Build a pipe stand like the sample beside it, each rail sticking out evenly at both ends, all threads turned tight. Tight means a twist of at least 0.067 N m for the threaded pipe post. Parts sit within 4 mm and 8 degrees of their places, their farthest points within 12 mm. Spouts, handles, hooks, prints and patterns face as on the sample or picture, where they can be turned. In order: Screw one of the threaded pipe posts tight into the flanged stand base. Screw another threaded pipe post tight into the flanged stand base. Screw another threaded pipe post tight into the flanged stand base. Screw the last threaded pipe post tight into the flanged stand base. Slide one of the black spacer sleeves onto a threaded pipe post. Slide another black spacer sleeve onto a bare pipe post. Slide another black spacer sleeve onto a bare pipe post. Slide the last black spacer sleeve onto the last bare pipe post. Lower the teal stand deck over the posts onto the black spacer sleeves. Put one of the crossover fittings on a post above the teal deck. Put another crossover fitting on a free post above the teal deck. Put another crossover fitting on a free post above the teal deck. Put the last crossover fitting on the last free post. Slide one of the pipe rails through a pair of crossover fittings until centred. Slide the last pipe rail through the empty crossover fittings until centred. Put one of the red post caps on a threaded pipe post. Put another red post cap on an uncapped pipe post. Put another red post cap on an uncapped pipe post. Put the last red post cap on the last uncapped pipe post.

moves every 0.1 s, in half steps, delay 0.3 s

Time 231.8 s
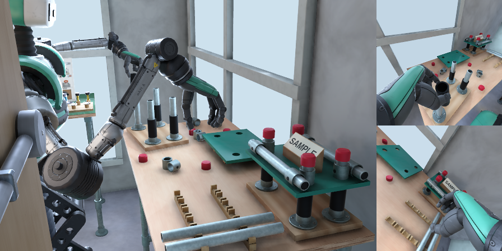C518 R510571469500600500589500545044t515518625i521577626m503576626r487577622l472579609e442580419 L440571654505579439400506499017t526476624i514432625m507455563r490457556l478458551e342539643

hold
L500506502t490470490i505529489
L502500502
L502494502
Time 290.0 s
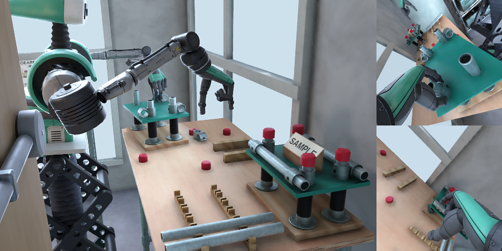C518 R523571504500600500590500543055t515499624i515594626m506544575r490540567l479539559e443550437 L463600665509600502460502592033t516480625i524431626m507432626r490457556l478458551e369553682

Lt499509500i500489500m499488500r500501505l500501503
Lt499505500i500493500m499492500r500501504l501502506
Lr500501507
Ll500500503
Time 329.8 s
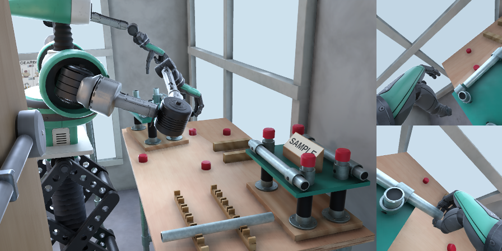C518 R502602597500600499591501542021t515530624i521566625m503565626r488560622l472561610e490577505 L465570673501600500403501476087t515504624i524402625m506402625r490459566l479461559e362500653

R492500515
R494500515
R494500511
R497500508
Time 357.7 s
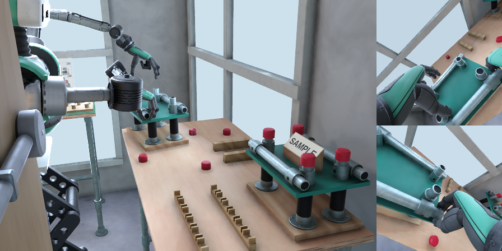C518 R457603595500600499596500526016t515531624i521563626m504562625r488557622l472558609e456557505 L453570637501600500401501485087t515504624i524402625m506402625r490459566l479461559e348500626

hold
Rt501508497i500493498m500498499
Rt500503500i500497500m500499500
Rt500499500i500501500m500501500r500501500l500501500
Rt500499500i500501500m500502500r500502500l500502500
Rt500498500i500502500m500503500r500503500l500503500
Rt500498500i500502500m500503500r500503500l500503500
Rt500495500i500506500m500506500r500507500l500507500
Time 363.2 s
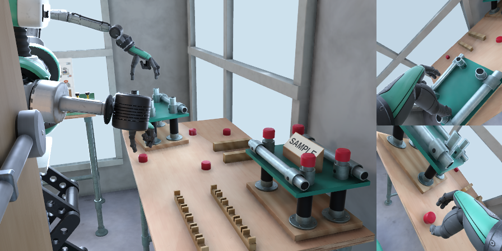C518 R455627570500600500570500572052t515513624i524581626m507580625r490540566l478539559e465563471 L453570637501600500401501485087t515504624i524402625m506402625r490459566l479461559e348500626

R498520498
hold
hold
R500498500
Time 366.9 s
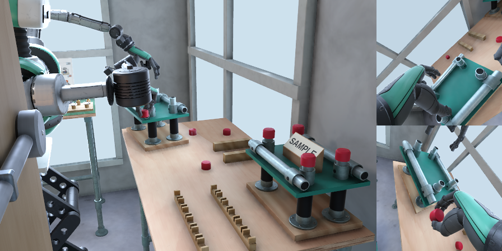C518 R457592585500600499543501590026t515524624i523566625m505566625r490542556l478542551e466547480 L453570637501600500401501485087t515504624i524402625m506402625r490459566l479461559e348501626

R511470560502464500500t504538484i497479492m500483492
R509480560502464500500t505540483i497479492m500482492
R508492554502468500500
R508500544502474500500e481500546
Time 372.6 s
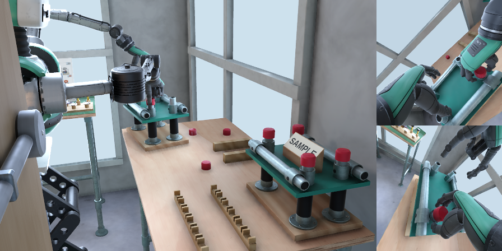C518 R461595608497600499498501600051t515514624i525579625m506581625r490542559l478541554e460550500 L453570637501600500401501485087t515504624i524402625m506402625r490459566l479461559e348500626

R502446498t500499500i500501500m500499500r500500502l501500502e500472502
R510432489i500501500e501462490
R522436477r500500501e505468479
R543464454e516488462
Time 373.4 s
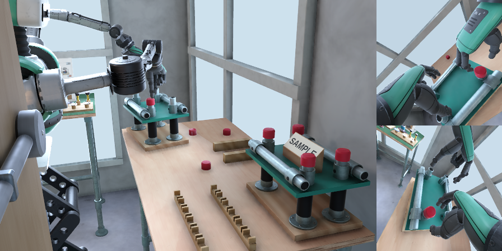C518 R465581603497600500498500600053t515513624i524580625m507581625r490540566l479539560e461544495 L453570637501600500401501485087t515504624i524402625m506402625r490459566l479461559e348500626

R562558432
R562560432
R562562432
R562562432
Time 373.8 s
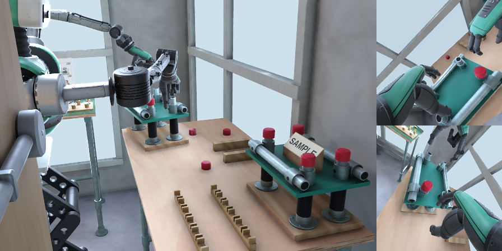C518 R481592586498600500498500600053t515513624i524580625m507581625r490540566l479539560e466551479 L453570637501600500401501485087t515504624i524402625m506402625r490459566l479461559e348500626

R562562434498500498500
R562562434e497524467
R562562434e494522469
R562560432
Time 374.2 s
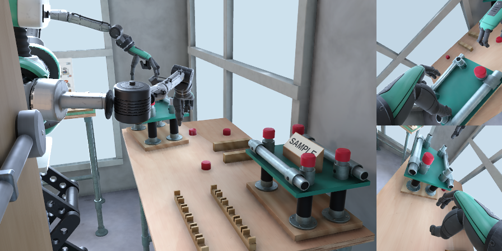C518 R493603573498600500498500600053t515513624i524580625m507581625r490540566l479539560e466557471 L453570637501600500401501485087t515504624i524402625m506402625r490459566l479461559e348500626

R560560434500500498500
R552550445
R541540455
R522522477
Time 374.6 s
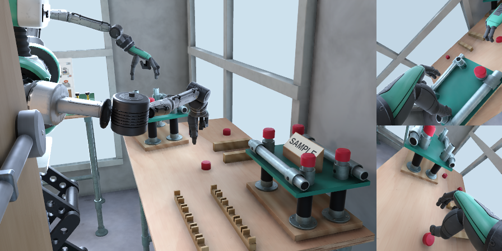C518 R508618558499600500498500600053t515513624i524580625m507581625r490540566l479539560e465565464 L453570637501600500401501485087t515504624i524402625m506402625r490459566l479461559e348500626

R507506493
hold
hold
R498526500
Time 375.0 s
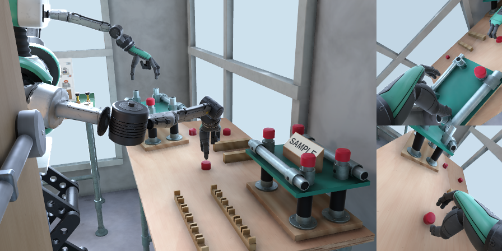C518 R515625550499600500498500600053t515513624i524580625m507581625r490540566l479539560e464568463 L453570637501600500401501485087t515504624i524402625m506402625r490459566l479461559e348500626

R498550500
R498560500
R502548500
R500528500
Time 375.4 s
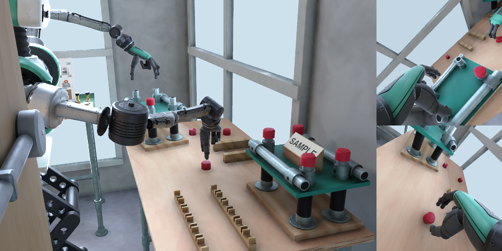C518 R515627550500600500498500600053t515513624i524580625m507581625r490540566l479539560e464568464 L453570637501600500401501485087t515504624i524402625m506402625r490459566l479461559e348500626

R500508500
hold
hold
Rt500506500i500495500m500495500
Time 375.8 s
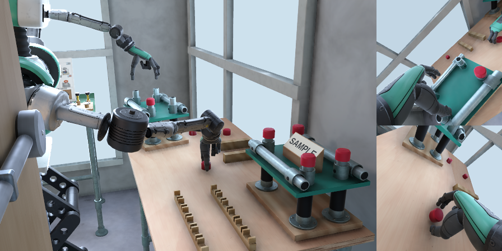C518 R515637550499600500498500600053t515513624i524580625m507581625r490540566l479539560e463573466 L453570637501600500401501485087t515504624i524402625m506402625r490459566l479461559e348500626

hold
Ri500495500m500495500
Rt500504500i500495500m500495500
Rt500503500i500495500m500495500
Rt500503500i500495500m500495500
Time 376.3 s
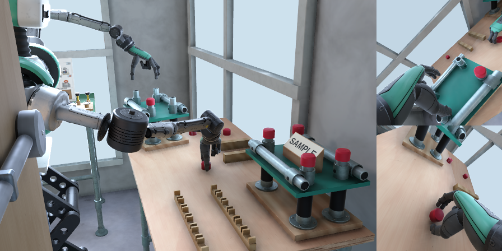C518 R515637550499600500498500600044t515517624i524576625m506577625r490540566l479539560e463573466 L453570637501600500401501485087t515504624i524402625m506402625r490459566l479461559e348500626

Rt500503500i500495500m500495500
Rt500504500i500495500m500495500
Ri500495500m500495500
Rt500499500i500495500m500495500
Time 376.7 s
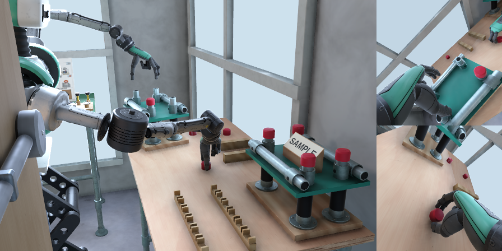C518 R515637550499600500498500600036t515520624i524571625m506572625r490540566l479539560e463573466 L453570637501600500401501485087t515504624i524402625m506402625r490459566l479461559e348500626

Rt501514497i499493498m500494498r500500499l500500499
Rt503531490i498487495m499488494r500500497l500500497
Rt505543482i497482493m499483491
Rt505540483r500500497
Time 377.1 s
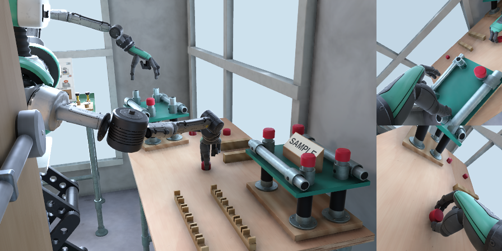C518 R515637550499600500498500600031t515521624i524567626m506567626r490540566l479539560e463573466 L453570637501600500401501485087t515504624i524402625m506402625r490459566l479461559e348500626

Rt505540483i497479493m499481492r500500497l501501497
hold
Rr500500497
Rr500501497l500500498
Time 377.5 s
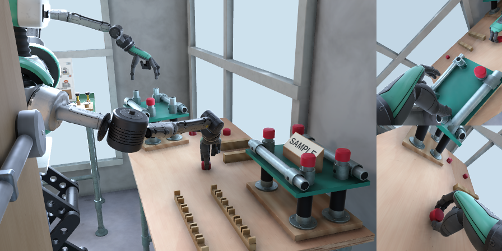C518 R515637550499600500498500600026t515525624i524566625m506566625r490540563l479539557e463573466 L453570637501600500401501485087t515504624i524402625m506402625r490459566l479461559e348500626

hold
R498484500r500501497l500501498e505484493
R498454500e508472487
R500428500
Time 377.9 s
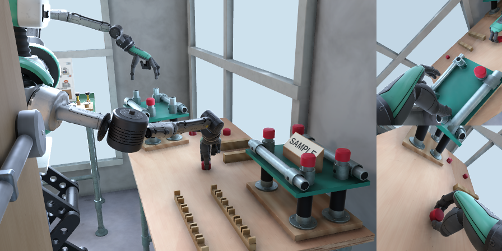C518 R515637550499600500498500600026t515525624i524566625m505566625r490541559l479540553e463573466 L453570637501600500401501485087t515504624i524402625m506402625r490459566l479461559e348500626

R500422500i496479492r500501498l500501499
R500440498
R500470500
hold
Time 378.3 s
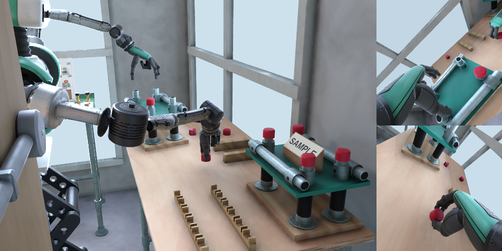C518 R515626550500600500498500600026t515525624i524566625m505566625r490541557l479541552e464569464 L453570637501600500401501485087t515504624i524402625m506402625r490459566l479461559e348500626

hold
hold
B502501503
R498498500t504539484i498478492r499501500 B506505510
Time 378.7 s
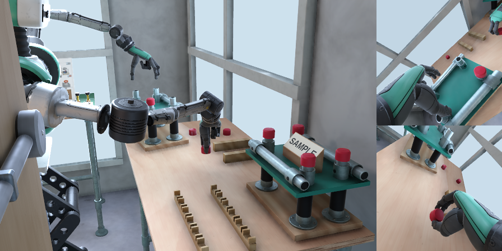C518 R515621550500600500498500600026t515525624i523566625m504566625r490542556l478542551e465566463 L453570637501600500401501485087t515504624i524402625m506402625r490459566l479461559e348500626

B513510521
B520515532
R503504508498500500500 B527520542
B532524549
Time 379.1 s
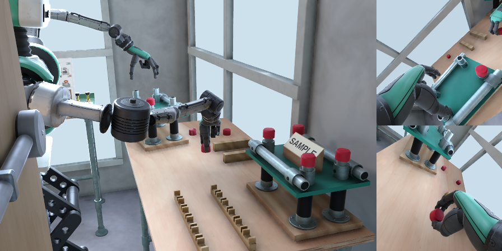C518 R515620554500600500496500600026t515525624i524566625m504566625r490542556l478542551e466566465 L452569639501600501401501483087t515504624i524402625m506402625r490459566l479461559e347500627

B535526554
R500498502 B535528557
B535528558
B535528556
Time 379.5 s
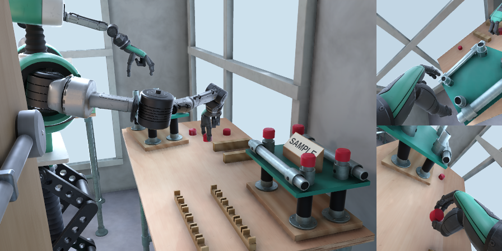C518 R518621585500600500483500599026t514525624i524566625m505566625r489543556l478542551e479566487 L444570662501600500404501471087t515504624i524402625m506402625r490459566l479461559e342500635

B533525553
B529522546
B524518538
B518513528
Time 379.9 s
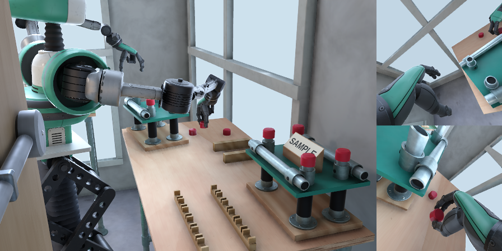C518 R514621630500600499465501594026t514525624i524566625m505566625r489543556l478542551e495565531 L427570692501600500412501453087t515504624i524402625m506402625r490459566l479461559e331500647

B510508517
hold
hold
hold
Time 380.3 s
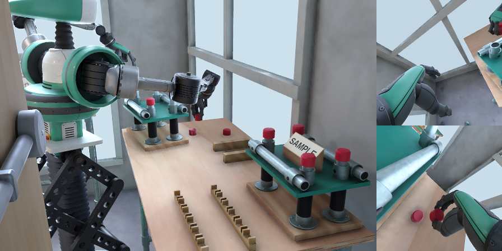C518 R510621650500600499458501591026t514525624i524566625m505566625r489543556l478542551e499565548 L418570704501600500416501446087t515504624i524402625m506402625r490459566l479461559e326500651

hold
hold
hold
hold
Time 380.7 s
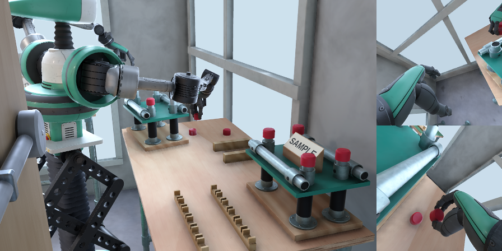C518 R509620650500600500457500590026t514525624i524566625m505566625r489543556l478542551e499565550 L417569703501600501416501446087t515504624i524402625m506402625r490459566l479461559e326500651

hold
R490476486
R481452475500498500500
R473426464500496500500
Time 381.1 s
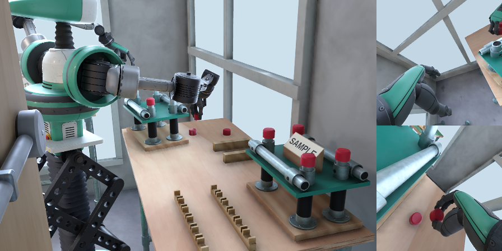C518 R509621651500600499457501590026t514525624i524566625m505566625r489543556l478542551e499565550 L417570704500600500416501446087t515504624i524402625m506402625r490459566l479461559e326500651

R464414456500496502500
R463406452500496502500e516460446
R461408450500496502500
R459412448498496502500
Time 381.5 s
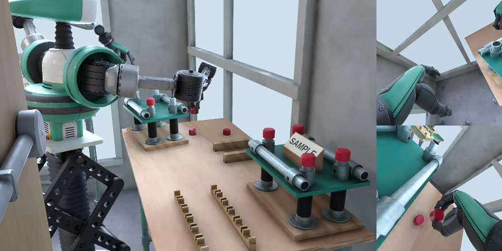C518 R505610645500600500456500590026t514525624i524566625m505566625r489543556l478542551e502562544 L418570704501600500416501446087t515504624i524402625m506402625r490459566l479461559e326500651

R454422443498494502500t505539483i496478491
R447436436498494502500
R442454429499494504500e501482437
R447474432499494504500
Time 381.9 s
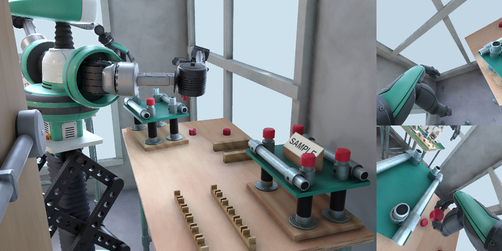C518 R497591634500600500453500588026t514525624i524566625m505566625r489543556l478542551e505555533 L417570704501600500416501446087t515504624i524402625m506402625r490459566l479461559e326500651

R458492443498494502500
R474500468
hold
hold
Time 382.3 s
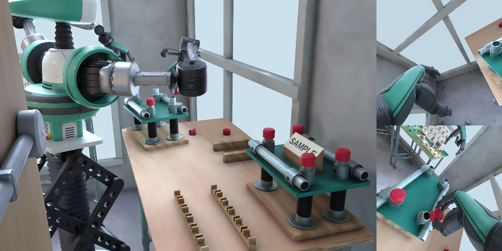C518 R486583620499600500450500586026t514525624i523566625m504566625r489543556l478542551e505551520 L417570704501600500416501446087t515504624i524402625m506402625r490459566l479461559e326500651

hold
hold
hold
R500506500500500502500
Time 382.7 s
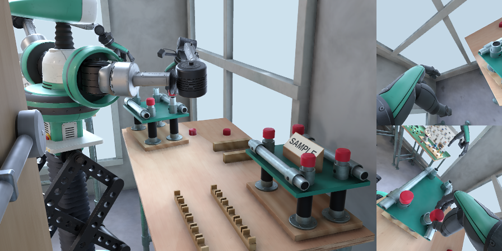C518 R483583617499600499449501586026t514525624i523566625m504566625r489543556l478542551e505551517 L417570704501600500416501446087t515504624i524402625m506402625r490459566l479461559e326500651

R500512500
R500516500500500502500
R500518500500500502500
R500518500
R500518500
